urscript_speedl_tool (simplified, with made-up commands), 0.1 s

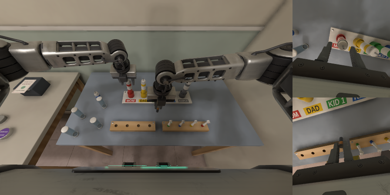R 59 413 242, 0 100 0, 100 0 -1, 13. L -102 390 379, 0 97 22, 100 0 0, 50. Base. Head 0 54. Camera 536, 0 81 58, 100 0 0

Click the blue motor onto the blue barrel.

right: speedl(in_tool([0.157, 0.097, -0.064, 0.00, 0.00, 0.00]), a=5)
right: rq_move(234)
left: speedl(in_tool([-0.094, -0.117, -0.013, 0.00, 0.00, 0.00]), a=5)
left: rq_move(148)
set_base([0.000, 0.000, 0.00])
set_head([0.00, 0.00])
